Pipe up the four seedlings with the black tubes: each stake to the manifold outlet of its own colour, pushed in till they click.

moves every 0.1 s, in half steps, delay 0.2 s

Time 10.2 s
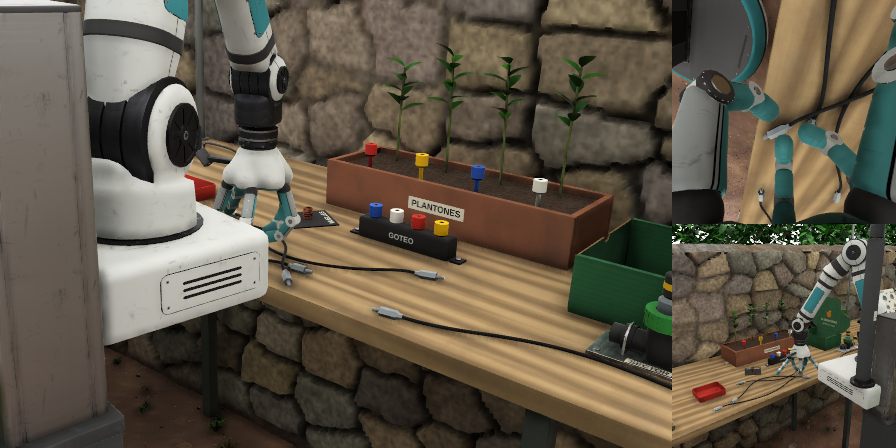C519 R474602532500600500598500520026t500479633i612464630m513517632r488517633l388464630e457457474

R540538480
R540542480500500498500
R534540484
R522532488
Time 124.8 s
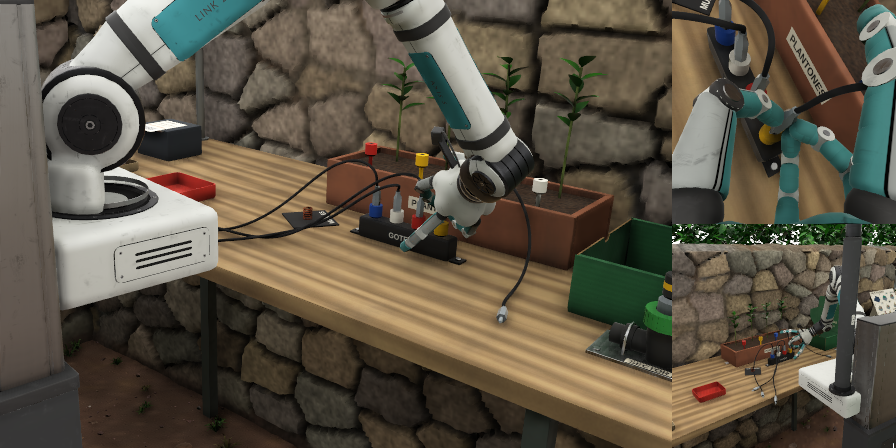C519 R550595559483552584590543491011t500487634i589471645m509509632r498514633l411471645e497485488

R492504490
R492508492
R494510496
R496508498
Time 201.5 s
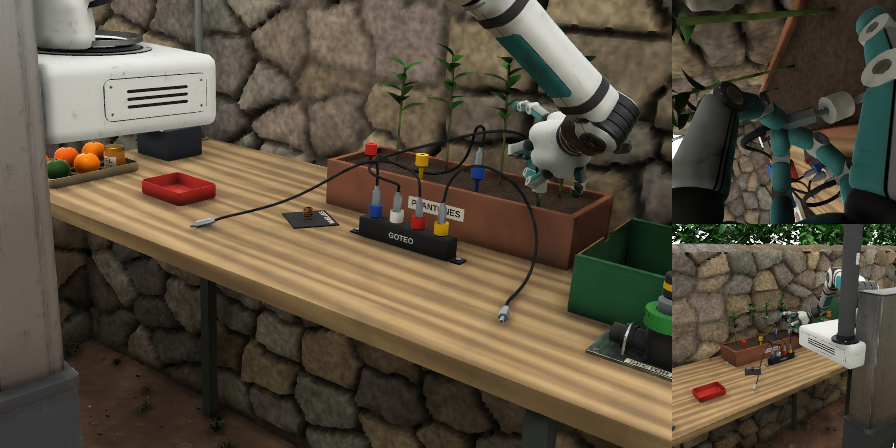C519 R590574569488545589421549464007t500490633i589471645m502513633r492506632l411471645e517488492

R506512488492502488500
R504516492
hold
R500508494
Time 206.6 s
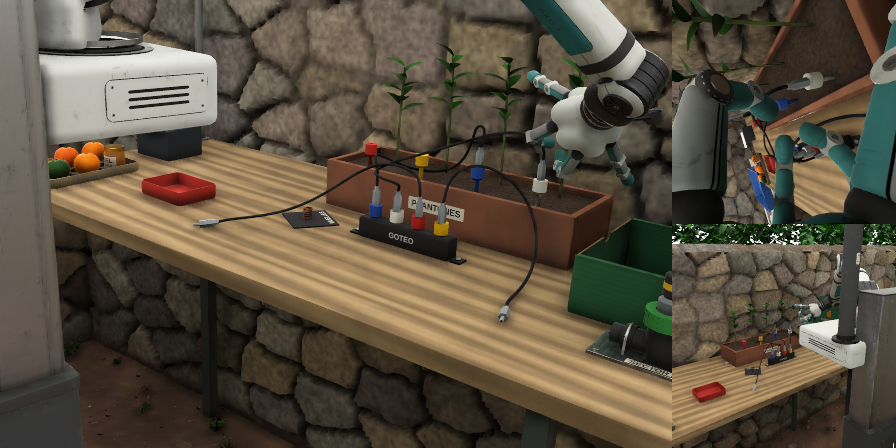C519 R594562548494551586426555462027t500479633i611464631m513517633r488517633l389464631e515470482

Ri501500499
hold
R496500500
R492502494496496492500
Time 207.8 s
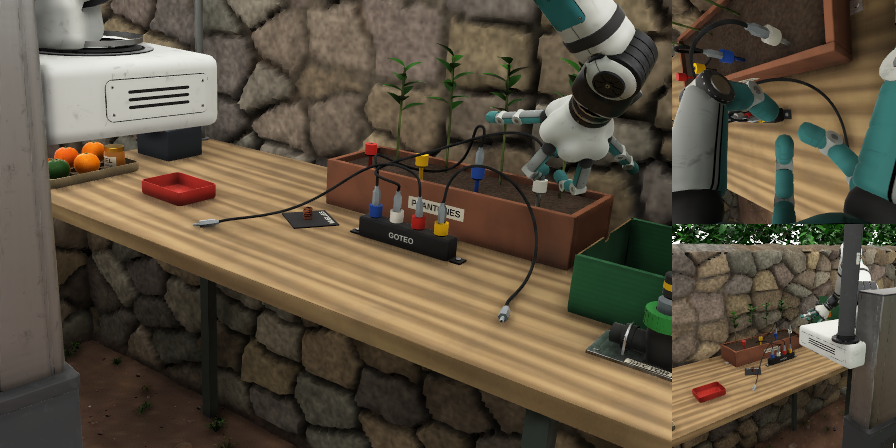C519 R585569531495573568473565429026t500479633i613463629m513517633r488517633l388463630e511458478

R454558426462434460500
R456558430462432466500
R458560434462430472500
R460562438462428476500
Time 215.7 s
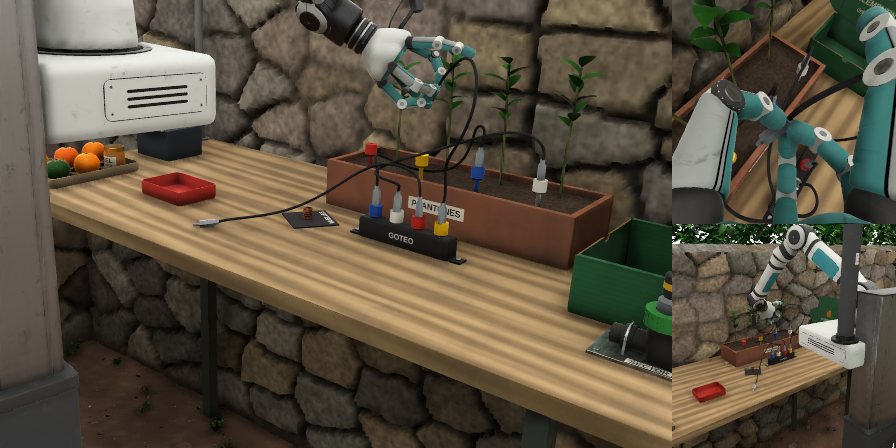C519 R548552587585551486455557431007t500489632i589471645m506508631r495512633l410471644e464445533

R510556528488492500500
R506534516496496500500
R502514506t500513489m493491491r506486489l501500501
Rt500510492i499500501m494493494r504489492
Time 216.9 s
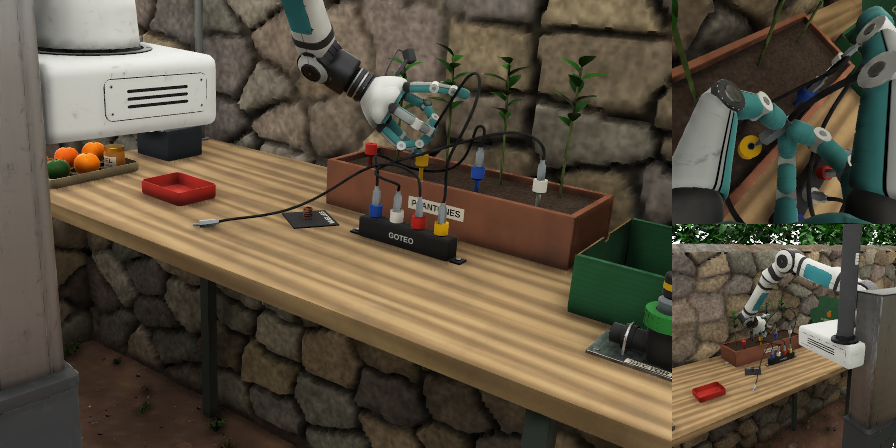C519 R550571599586549485462541417007t500489632i589471646m506508632r495512633l411471645e467466544

R500502500500498500500t500509493i500500499m495494494r503490493
R498508504t500508494m496495495r503491494
R498512502t500507495m496496496r502491494
R500512500r502492495
R500510498
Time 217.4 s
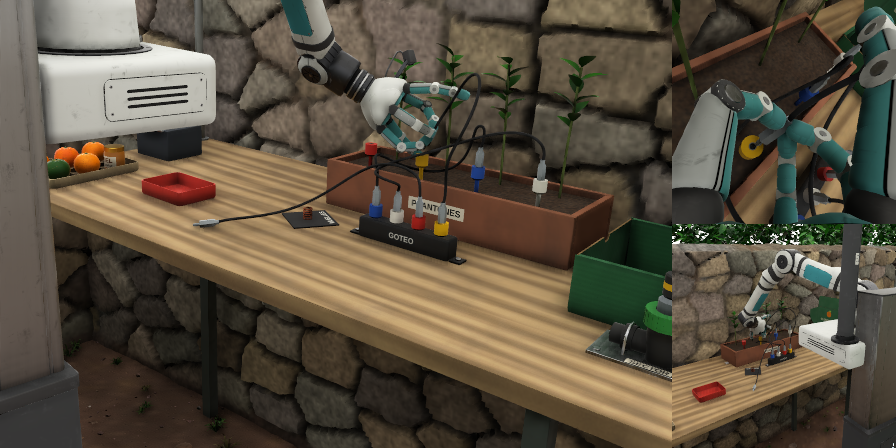C519 R550572599586549486463541417007t500489632i588471645m506508632r495512633l411471645e467467544

R500508498502500502500t500506496m497496497
R494504500m497497497
R490502504r502493495
R486500510504498502500t500507495m496497496r502492495
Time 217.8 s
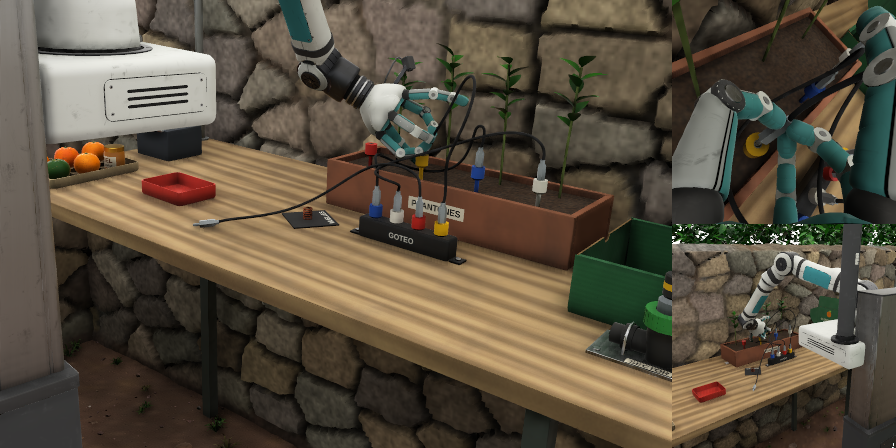C519 R550575600586549486463541417007t500489632i589471645m506508632r495512633l411471645e467469545

R484500512506498504500t500508494m495496496r502491494
R484504510508500506500m494496495
R488506508510500508500
R492508504t500509493
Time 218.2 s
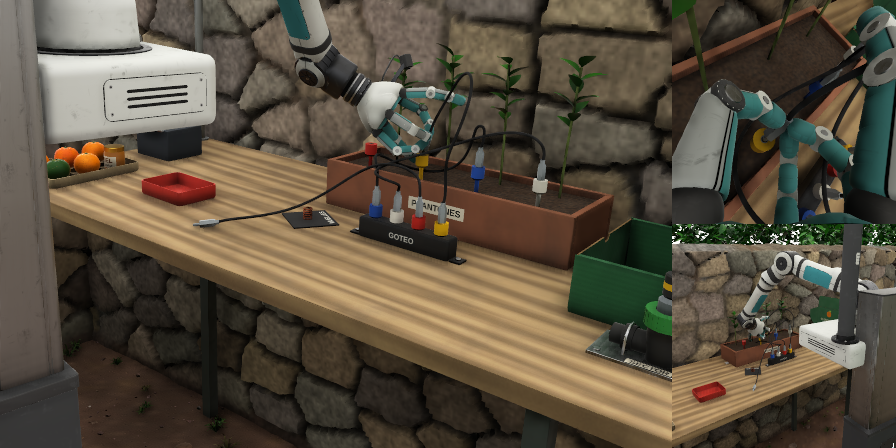C519 R548575602585551488462543418008t500488633i589471645m508507632r497513633l411471645e466468545

R496510500
R496510500
hold
hold
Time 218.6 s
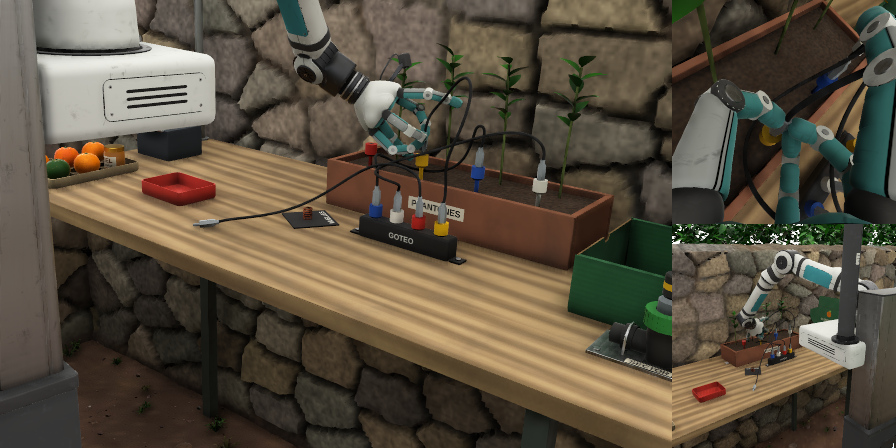C519 R546575603584554490461545420009t500488633i589471645m509507631r499514633l411471645e466467545

hold
Rt500515487i504499499m489491490r503484488l496499498
Rt500523477i505498498m485484481r507478479
Rt500526471i502499499m483482476r509475474l497499499
Ri499500501l501500500
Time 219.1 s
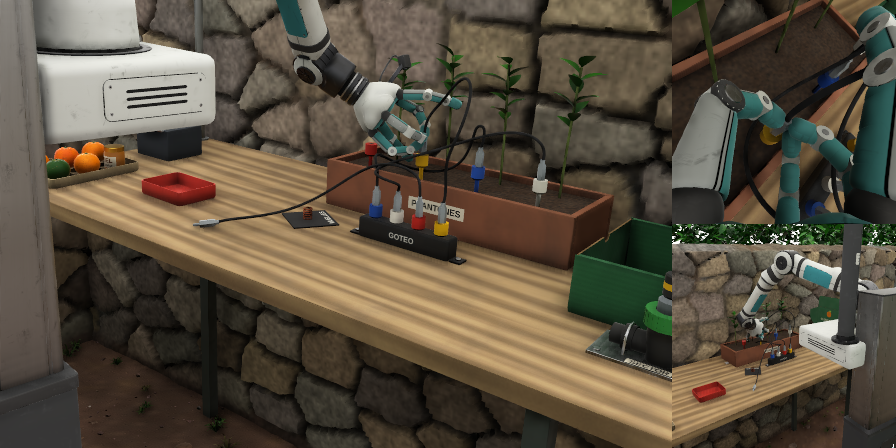C519 R546576603583554490461545420009t500488633i590471645m509507631r499514633l411471645e466468545

Rt500526471i497501501m482481476l502501501
hold
hold
R498506498
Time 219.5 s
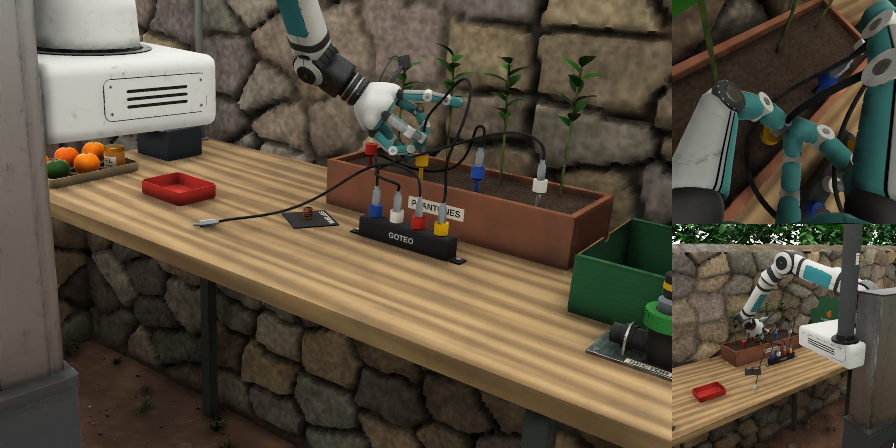C519 R546576603583554490461545420008t500489632i592470644m510507631r501513632l409470644e466468545

hold
R498508500
R498510500
R498516498
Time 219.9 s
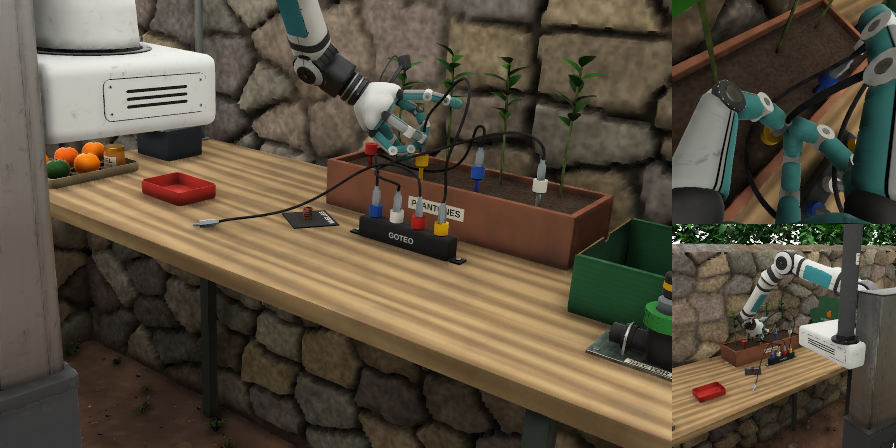C519 R546576603584554490461545420008t500489632i590471644m510507632r501513632l410471645e466468545

R498522496
R498526496
R498530496
R498534494
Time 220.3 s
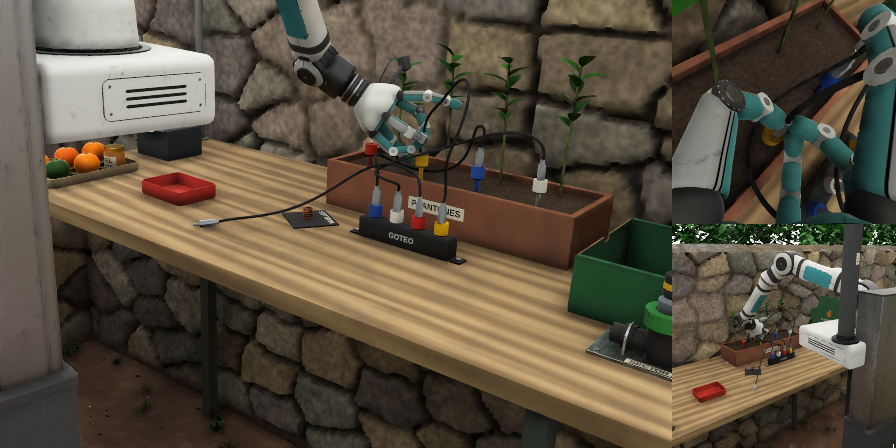C519 R546576603584554490461545420008t500489632i590471644m511506632r502512631l410471645e466469546

R500530494
R498530494500500502500
hold
hold
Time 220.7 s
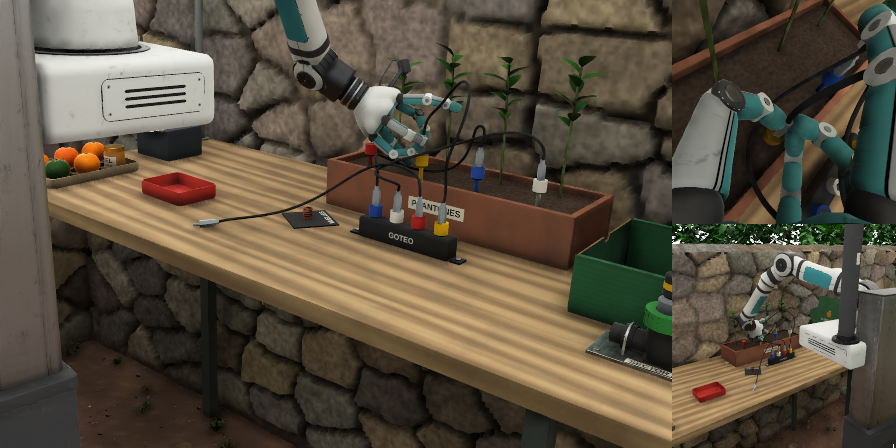C519 R546578603584553490461546420008t500490632i590471644m512505632r503512631l410471645e466470546

hold
R498524494
R500518494
R500510494
R500502496
R500496496
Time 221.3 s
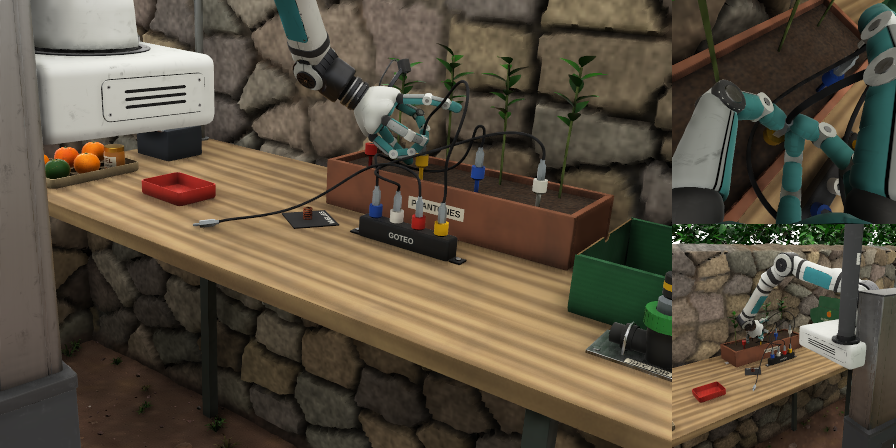C519 R546578603584554490461546420008t500490632i590471644m512505632r503512631l410471645e466470546

R500492496
R500492496
Rt500523476i497501502m481484477r505477479l503501501
Rt500521479m482485480r504478482
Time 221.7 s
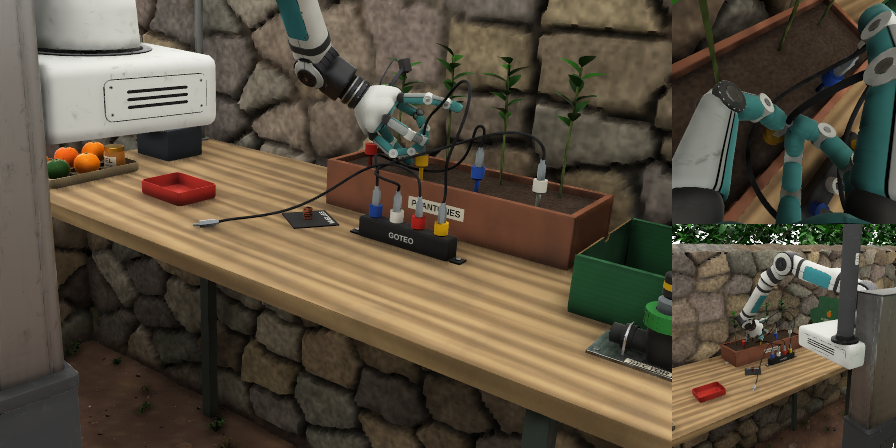C519 R546577603583554490461545420008t500490632i590471644m512506632r502513631l410471645e466469545

Rt500523476i498501501m480483477r505476479l502500501
Rt500525472m479481473r507475475
Ri501500500r507474475l499500500
Rt500525471
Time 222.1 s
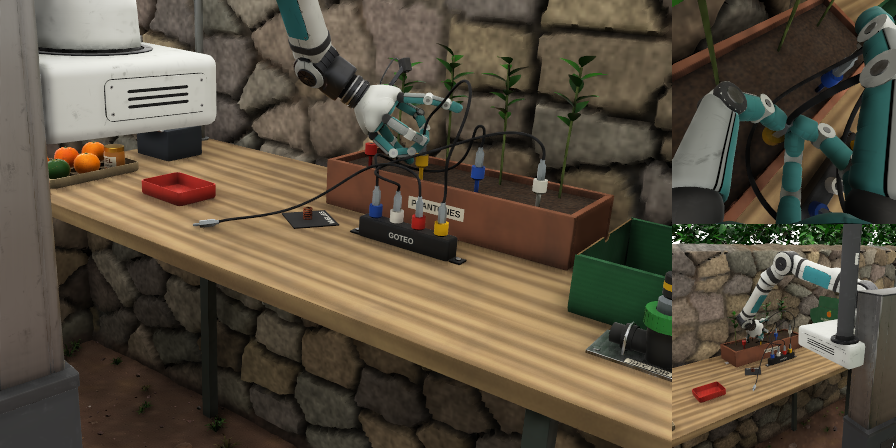C519 R546577603583554490461545420008t500491632i588471646m511506633r502513632l412471646e466468545

Rt500525472i501500500m481480473r509476475l499500499
R498494496t500517482i507498496m486487482r505482483l493498496
Rt500500495i513496492m496500494r497495494l485495491
R496494498t500489501i521493485m503509499r490505500l482494489
R494492498t500487501m504510500r488507501
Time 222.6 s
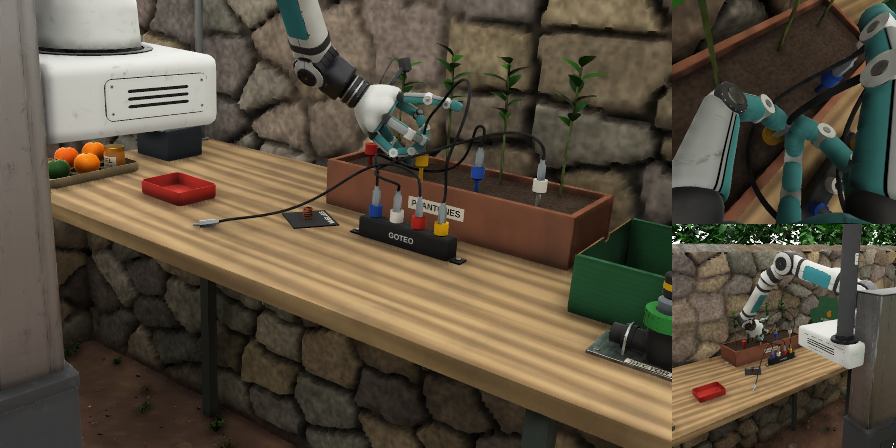C519 R546577603583554490461545420008t500491632i592470644m511506633r502513632l408470644e466468545

R488484498t500487502i512496491m503510502r488506502l489496491
R482478500t500495500i505498496m500506501r489501501l493498494
R472462502i502499498r495499500l495498495
R462446502t500502500r499498500
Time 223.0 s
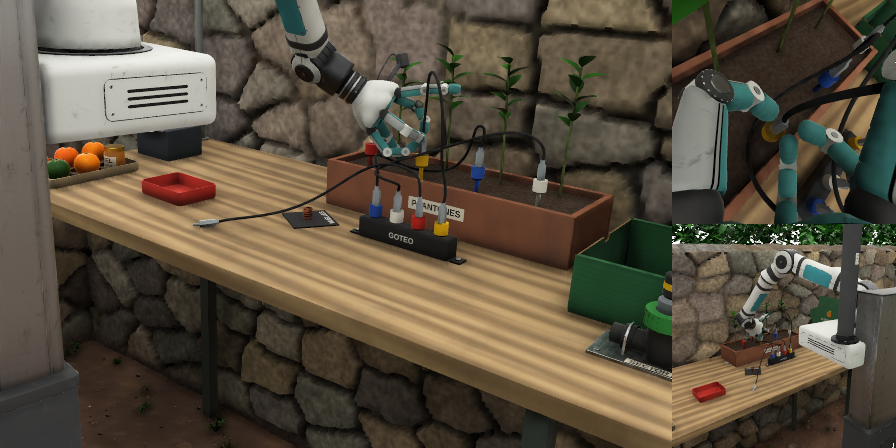C519 R545574604584554490461546420028t500478633i612464630m514515633r490519632l391465633e465467545

R452434500
R450434502
R460446502
R474462500
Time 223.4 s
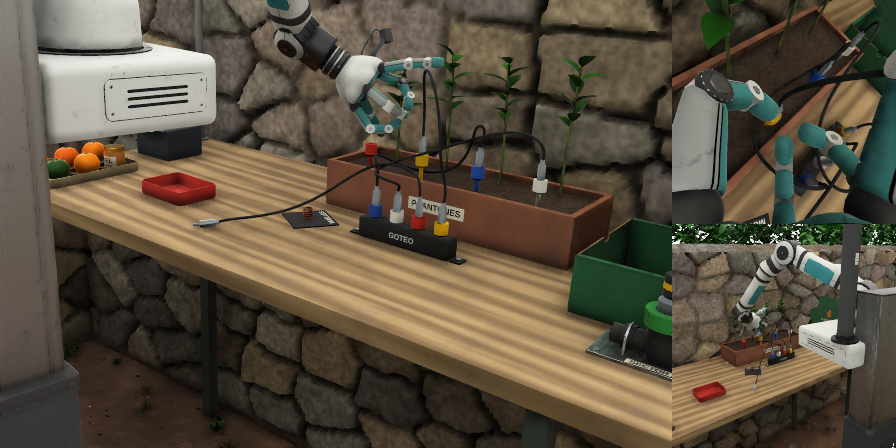C519 R536562605584554490461546420027t500479633i612463629m512517632r487518632l388463629e460457543

R488480498
R496494498
hold
hold
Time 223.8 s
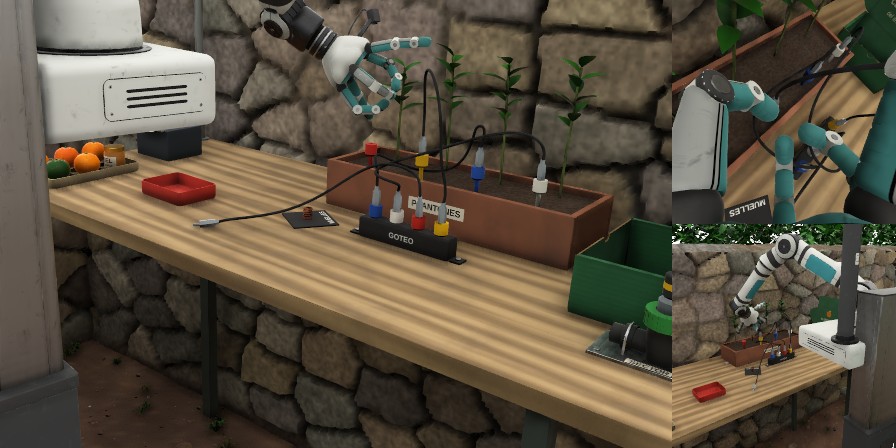C519 R531556605583554490461545420027t500479633i612463629m512517632r488517632l387463629e456451541

R488504494498498504500t500498500m501502500r499502500
R472510492496496508500
R448520488492494514500t500498500
R428532486492492520500
R412540482492492526500
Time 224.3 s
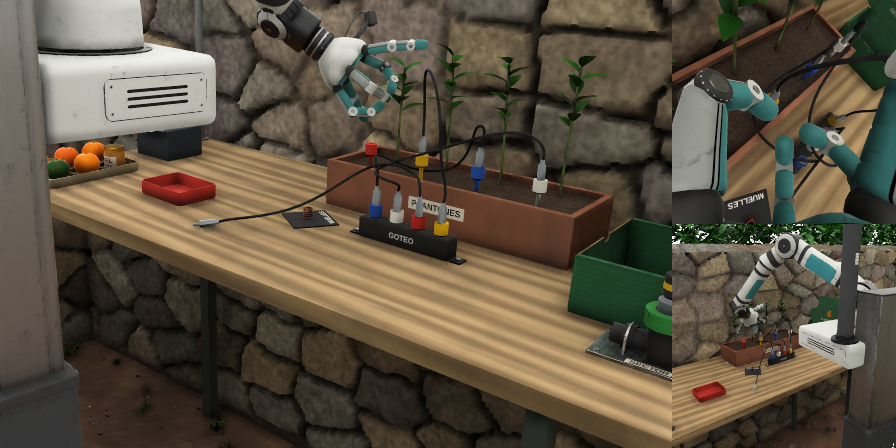C519 R528557605582557490461543419029t500478633i612463629m513518632r487519632l387463629e454450541

R402544478492490532500
R400546478494490534500
R400548478494490534500
R400548478494490534500
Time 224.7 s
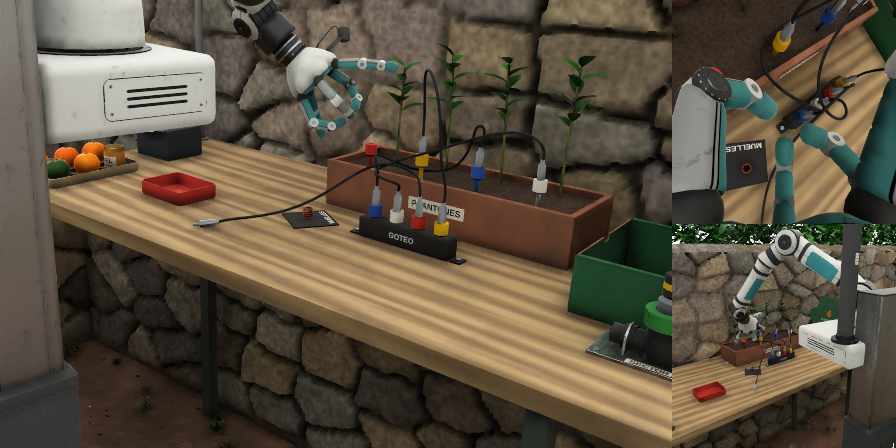C519 R508567602571570491460530413031t500477633i612463629m513519632r487519632l387463629e449447540

R400548476496490534500
R402550474498488534500
R402550474498488534500
R404550474498488534500
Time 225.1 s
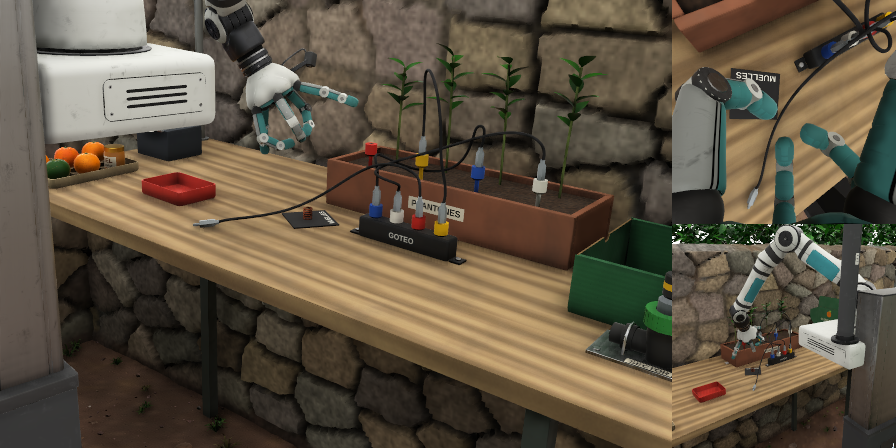C519 R489577598554584493461517410031t500477633i612463629m513519632r487519632l387463629e443444539

R402550476500488534500
R404552474502488534500
R406552474502486534500
R414548474502486532500
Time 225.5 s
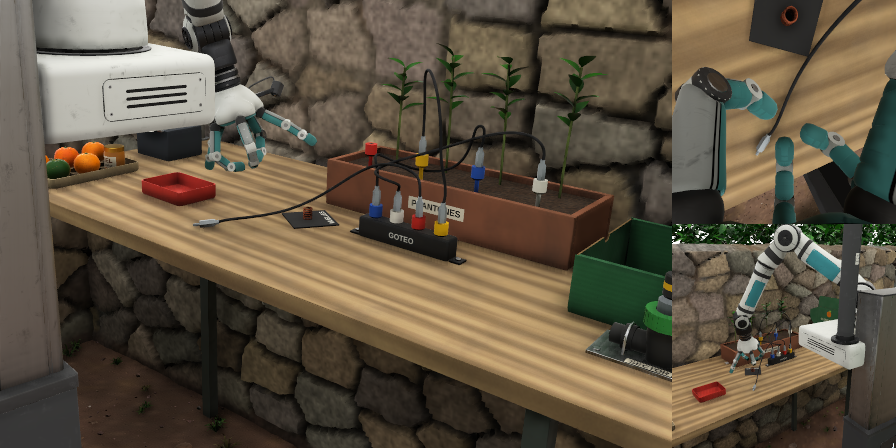C519 R463590592530595495468506406031t500477633i612463629m513519632r487519632l387463629e439444539

R424542476502486528500
R446532482502490518500
R468520488502494510500
R484508492
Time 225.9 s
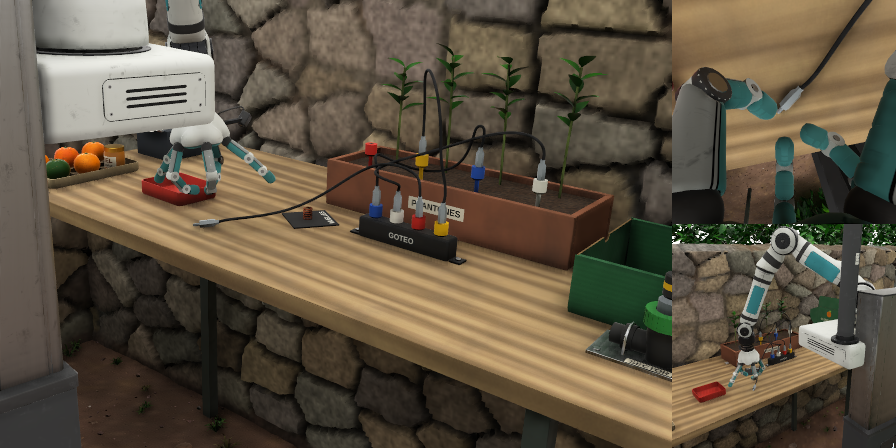C519 R444601587508600498477500403031t500477633i612463629m513519632r487519632l387463629e436447542

R494500496500498504500
R500498498500500502500
hold
hold
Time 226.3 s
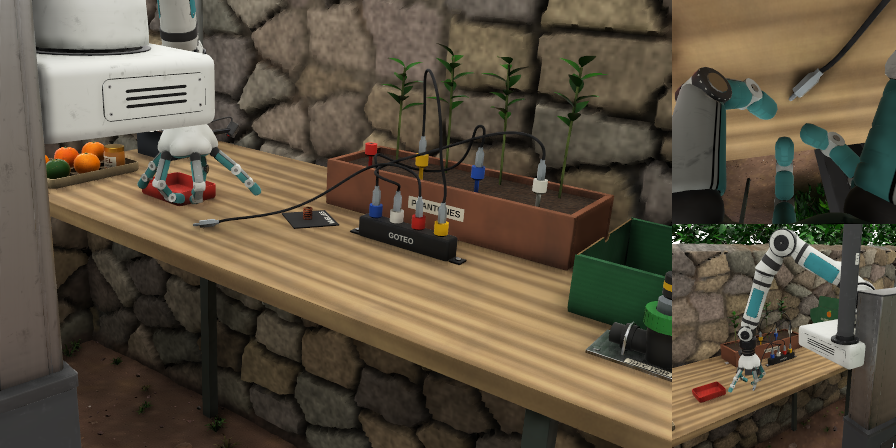C519 R439604585504600499480500402031t500477633i612463629m513519632r487519632l387463629e435448543

R510506494500496500500
R522516492500494498500
R536528490500492498500
R544536488500488498500
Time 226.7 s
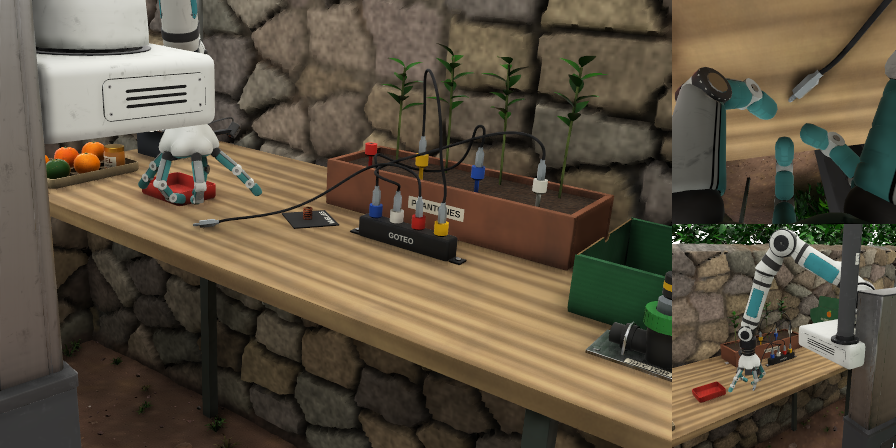C519 R440604585504600499481500402031t500477633i612463629m513519632r487519632l387463629e436449543

R534536490500490498500
R520532494
R510522496
R504510496
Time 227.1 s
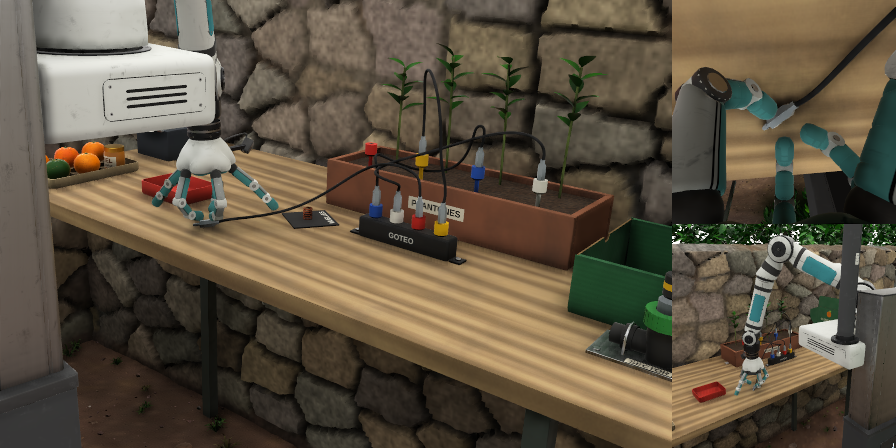C519 R448612583505600499488499401031t500477633i612463629m513519632r487519632l387463629e441455546

R500504498
R500500498
hold
hold
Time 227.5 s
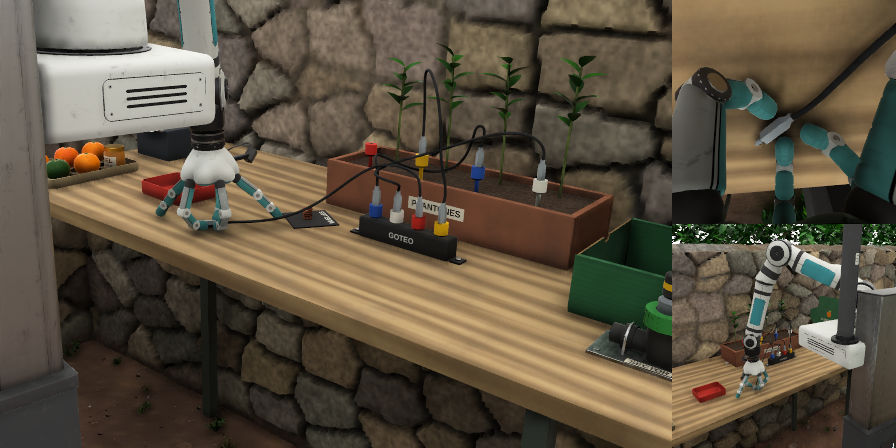C519 R449615583505600499488499401031t500477633i612463629m513519632r487519632l387463629e442458548

Rt500504500m498497500r501497500
R500500498t500505500m497496500r502496500
Rt500505500
Rt500505500m497496500r503496500
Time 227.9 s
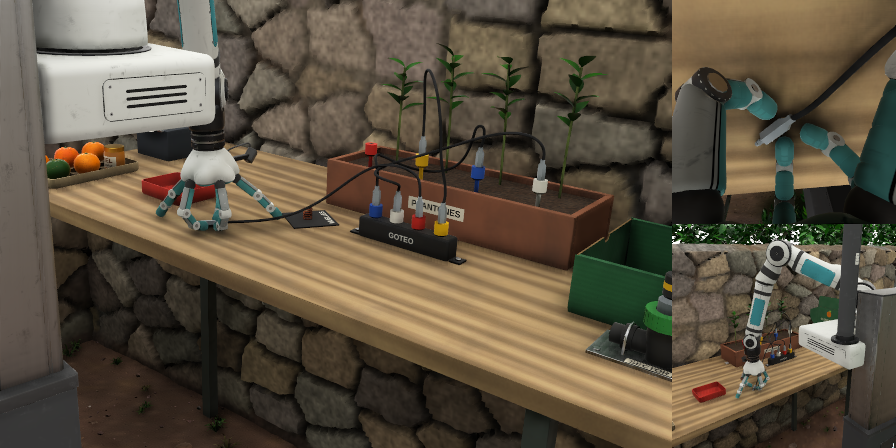C519 R449616583505600499488500401030t500477633i612463629m513519632r487519632l387463629e442458548

Rt500505500m497496500r503496500
Rt500505500m497496500r503496500
Rt500505500m497496500r503496500
Rt500500499m497496500r500500499
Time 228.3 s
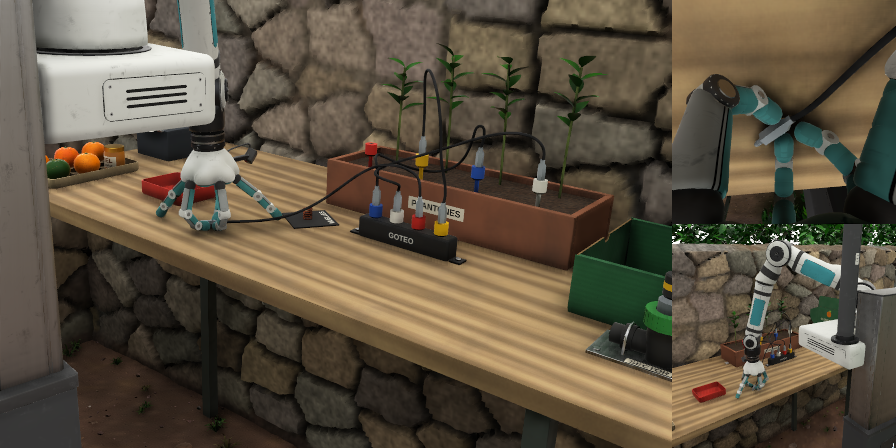C519 R449616583505600499488500401018t500484633i612463629m510514633r490514633l387463629e442458548

Rt500499500m497496500
Rt500504498i500500501m499498498r502497498l500500501
Rt500511494i497501503m497494494r505492495l503501503
Rt500511493i494502505m496494494r506492495l506502505
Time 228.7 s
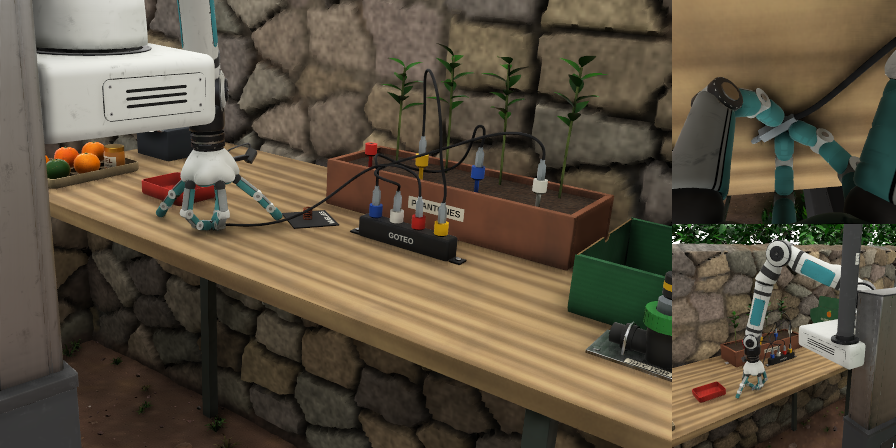C519 R449616583505600499488500401013t500485633i612463629m507510633r491513632l387463629e442458548

Rt500507495i494502505m497495495r504494495l506502505
Ri494502505r504493495l506502505
Ri494502505m497494494r504492494l506502505
Rt500507495i494502505
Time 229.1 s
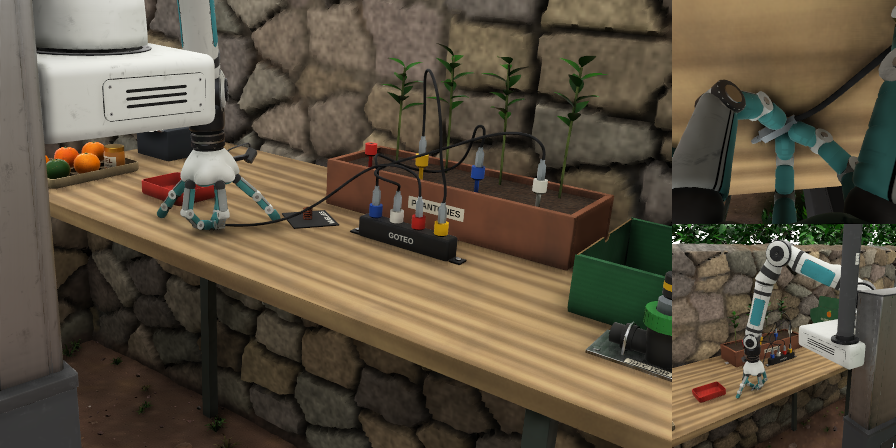C519 R449616583505600499488500401009t500489632i608465633m506510633r492512633l390464631e442458548

Ri494502504m496493494r505491493l506502505
R500502496500510500500t500508494i494502504
R500506496502520504500i494502504l506502505
R502508498502526504500t500506496i493502504m497494496r504492494
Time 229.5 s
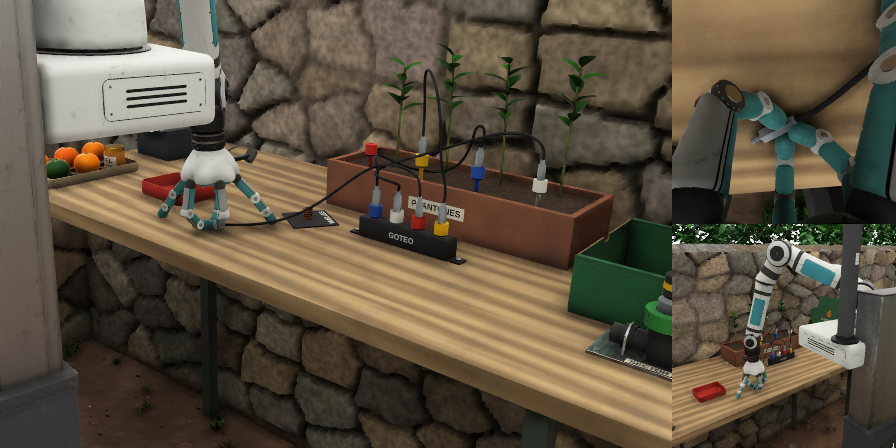C519 R449616583505600499488500401009t500489632i601467638m507510632r492512632l391464633e442458548

R502510498500526504500t500505497m498495496r503493495l506501505
R500510496498516504500t500504498i494504504m499496497r502493495l506501505
Rt500503498l506501505
Rr502494496
